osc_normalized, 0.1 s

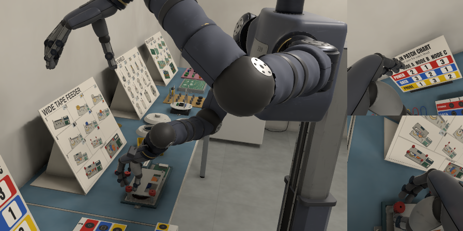R 452 -28 59, 0 0 -100, 71 -71 0, 27, tips 15 25 124, 24 68 125, 6 68 125, -10 41 66, -21 39 60. L 560 255 503, 0 0 -100, -100 0 0, 96, tips 15 12 123, 21 -106 124, 4 -106 125, -13 -107 122, -28 -104 102. Base. Camera 475 1068 699, -12 -93 -35, -99 10 7

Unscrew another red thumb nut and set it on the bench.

[0.001, -0.001, -0.019, 0.000, 0.000, 0.000, 0.44, 0.000, 0.000, 0.000, 0.000, 0.000, 0.000, 0.000, 0.000, 0.000, 0.000, 0.000, 0.000, 0.000, 0.000, 0.000, 0.000, 0.000, 0.000, 0.000, 0.000, 0.000, -1.00, 0.000, 0.000, 0.000, 0.000, 0.000, 0.000, 0.000, 0.000, 0.000, 0.000, 0.000, 0.000, 0.000, 0.000, 0.000, 0.000, 0.000, 0.000]
